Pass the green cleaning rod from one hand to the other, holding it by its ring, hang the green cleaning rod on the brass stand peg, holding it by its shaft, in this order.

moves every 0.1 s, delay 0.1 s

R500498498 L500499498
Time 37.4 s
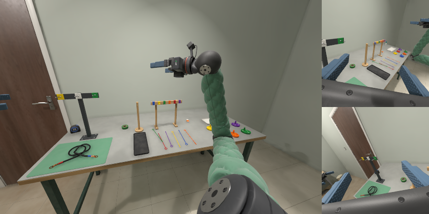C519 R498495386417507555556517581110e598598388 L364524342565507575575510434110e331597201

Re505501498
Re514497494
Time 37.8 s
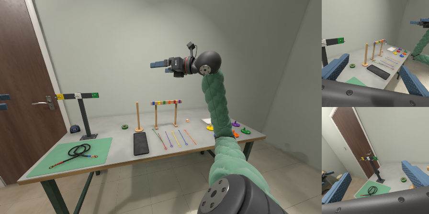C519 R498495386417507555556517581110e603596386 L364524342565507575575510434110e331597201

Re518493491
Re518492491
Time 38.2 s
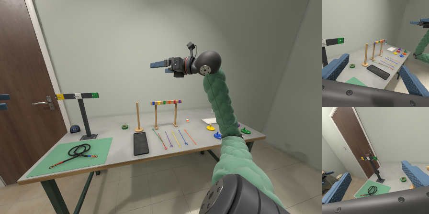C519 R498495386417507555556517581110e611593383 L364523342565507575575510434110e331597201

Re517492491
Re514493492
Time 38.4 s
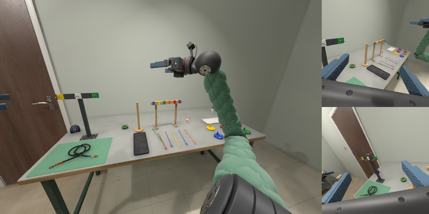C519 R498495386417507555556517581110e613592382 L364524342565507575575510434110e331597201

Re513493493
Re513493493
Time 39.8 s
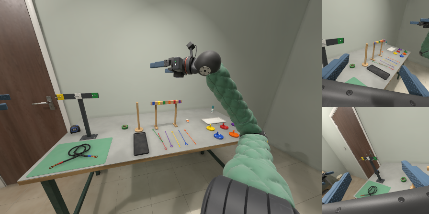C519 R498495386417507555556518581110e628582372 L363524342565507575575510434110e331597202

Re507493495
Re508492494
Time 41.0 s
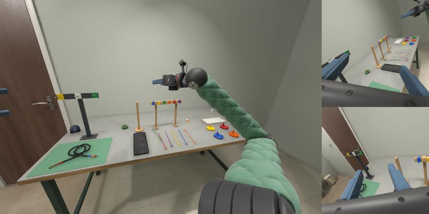C519 R495519402426519565567517572055e634586365 L363523342565507575557561445110e334603207

R495548531496508494500 L500499498526503529500
R495548531496508495500 L501499498526503529500
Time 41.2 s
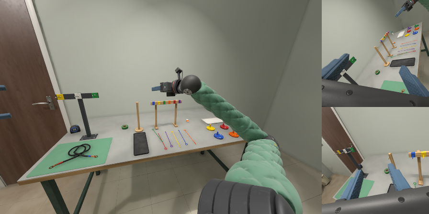C519 R494529409431523568572516567055e635587364 L363524342566507575541581457110e335606210

R495547531495508495500 L501498498525503529500
R495547531495508494500 L501499498525503529500
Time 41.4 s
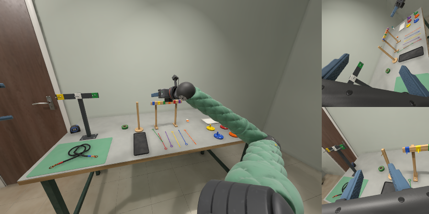C519 R493539416436528571576516563055e636587363 L363524342566507575521594472110e337608212

R495547531496508494500 L500498498526503529500
R495547531496508494500 L500498498526503529500
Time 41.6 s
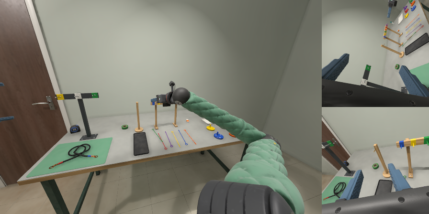C519 R492550423441533574580514558055e636586363 L363524342566507575501599490110e338611215

R495548531496508495500e497483508 L500499499526503529500e507507512
R495547531496508495500 L500499499526502529500
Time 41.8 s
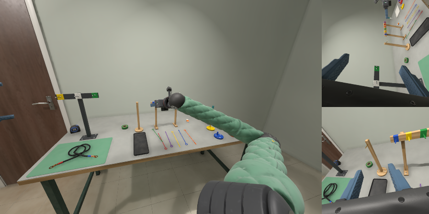C519 R490560430447538576584513553055e635584364 L363524342566507575479597509110e340612217

R495546530496507494500 L500498498525502529500
R495547530495508494500 L501498498525503529500
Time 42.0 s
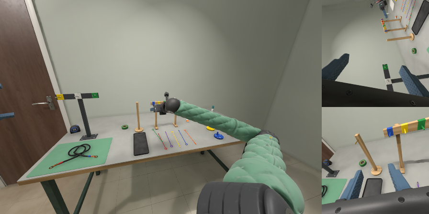C519 R489571437452542577587511548055e634581366 L363524342565507575460588527110e341614218

R495546530496508495500 L500498498525503529500
R496545530496508495500 L500499498525503529500
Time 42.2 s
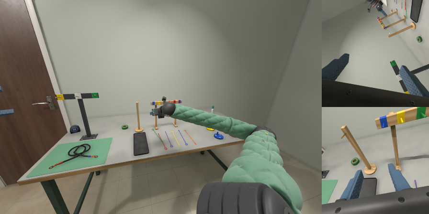C519 R488581443459546579590509542055e632576370 L363524342566507575444571542110e342615220

R496547530496508494500 L500498498526503529500
R495546530496507495500 L501498498526503529500
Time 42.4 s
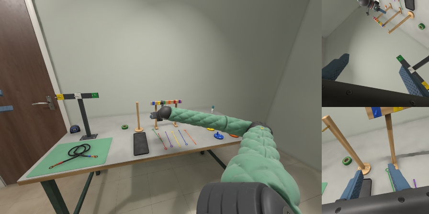C519 R487591450465550579593506537055e628571373 L363524342566507575432548555110e344617223

R495545530496507495500 L500499498525502528500
R495545530496507495500 L501498498525502529500
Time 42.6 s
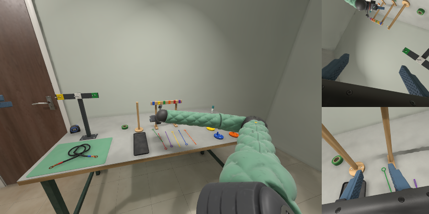C520 R486602457471553579595504532055e624564378 L363524342565507575425523563110e345618224

R495543530496506495500 L501498498525503529500
R495539527497505497500 L500498498523503526500
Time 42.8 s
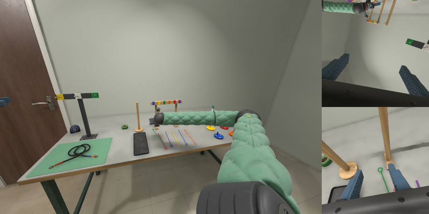C520 R485609462475556579596502528055e620560381 L364524342565508575424501565110e346619225

R495533524498504498500 L500498498520502523500
R496525518e465471519 L501499498516502519500
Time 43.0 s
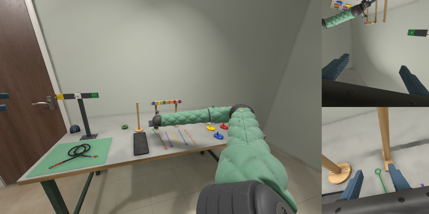C520 R484619469480558579597501524055e611551387 L363524342565508575429473565110e348620227

R497516513 L501498498512501514500
R499505506 L500498498507501507500
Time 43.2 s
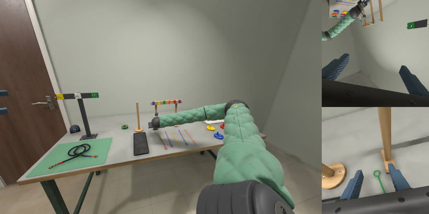C520 R483623472480558579597500524055e607547389 L364524342565508575433459562110e349620228

hold
hold
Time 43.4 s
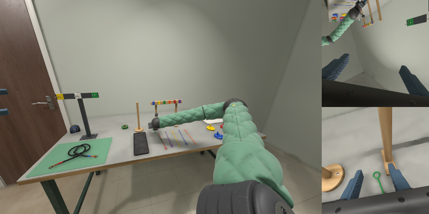C520 R483624473480558579597500524055e606547389 L364523342566507575435456562110e349620229

R500498498
hold
L500499497
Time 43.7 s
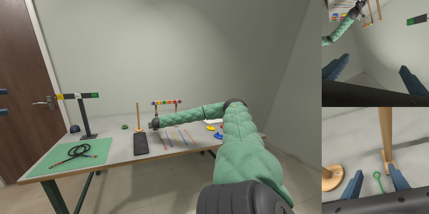C520 R483624473480558579597500524055e606547389 L364523342566507575434456562110e349620229

L500498497
hold
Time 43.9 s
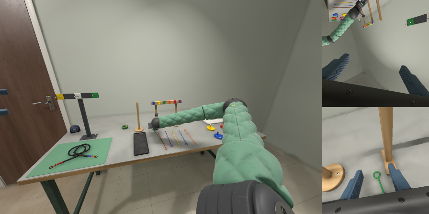C520 R483624473480558579597500524055e606547389 L364524341566507575434456562110e349620229

hold
hold
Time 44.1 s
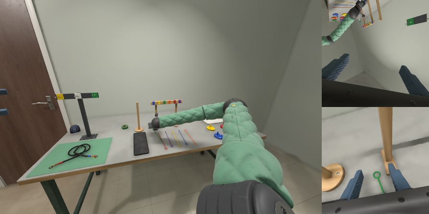C520 R483624473480558579597500524055e606547389 L364523341566507575434456562110e349620229

R499500500500500499472
R498504501
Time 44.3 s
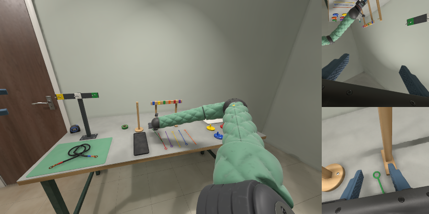C520 R483624473480559579597500524055e606547389 L364523341566507575434456562110e349620229

R497508502
R497510503e478487510
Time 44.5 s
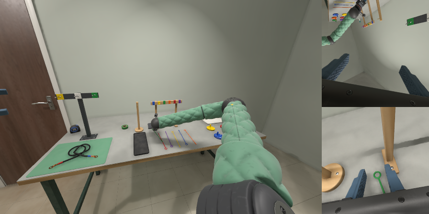C520 R482626474481559579597499524027e603545391 L363523341566507575434457562110e349620229

R497509503e476483510
R498508502e478484509
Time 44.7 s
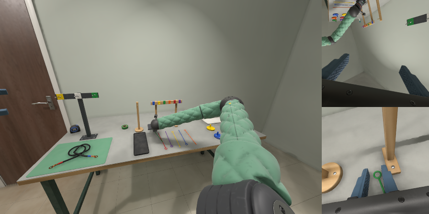C520 R481629475481559579597499524027e600543392 L364523341566507575434457562110e349620228

R500506501e483490507
R501503501500500500473
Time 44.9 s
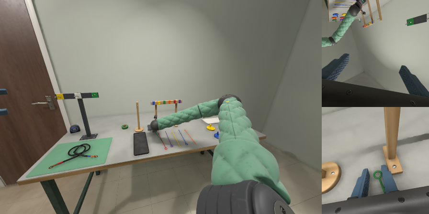C520 R481631475481559579597499524027e599541392 L364523341566507575434457562110e349620228

R502501500
hold
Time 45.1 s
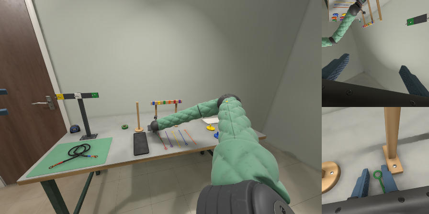C519 R481631475480558579597500524019e599541393 L364523341566507575434456562110e349620229

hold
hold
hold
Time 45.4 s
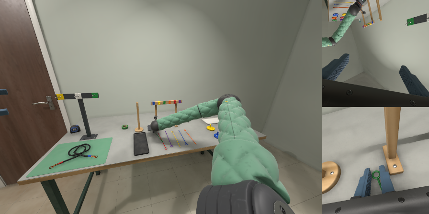C519 R481631475480558579597500524019e599541393 L364523341566507575434456562110e349620229

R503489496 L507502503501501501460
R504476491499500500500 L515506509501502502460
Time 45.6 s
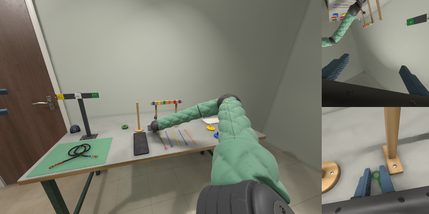C519 R482630475481559579597500524019e600541392 L364524342566507575435456562110e349621229

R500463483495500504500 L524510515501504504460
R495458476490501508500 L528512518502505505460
